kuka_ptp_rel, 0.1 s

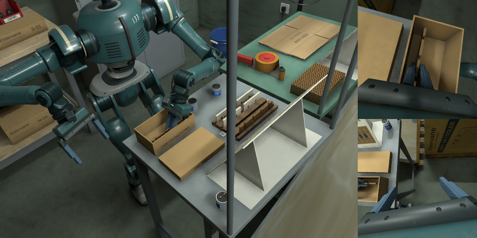R joints 76 86 -67 124 -96 69 21, 435 -334 181, 48 17 -86, 31 -95 -1, 110. L joints 47 20 -57 105 -118 84 -17, 417 -35 44, 5 -48 -87, -100 -10 0, 13. Torso joints 396. Base. Camera 1169 -436 890, -63 37 -69, 59 80 -11

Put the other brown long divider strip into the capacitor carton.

L: PTP_REL {A1 1.07, A2 -0.42, A3 1.56, A4 0.59, A5 1.07, A6 2.17, A7 0.60}
